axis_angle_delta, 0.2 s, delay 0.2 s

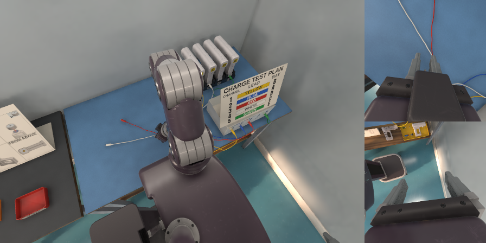R 302 -166 452, 32 29 -90, 95 -11 30, 94. L 20 431 86, -29 39 -87, 81 58 0, 26. Base. Head 63 63. Camera -32 58 932, 21 40 -89, 89 -45 0

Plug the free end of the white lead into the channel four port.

right position: 0.0 0.0 0.0; rotation: -0.49 -0.77 -0.41 0.1
left position: -9.5 4.3 -0.6; rotation: 0.05 0.14 0.99 12.2
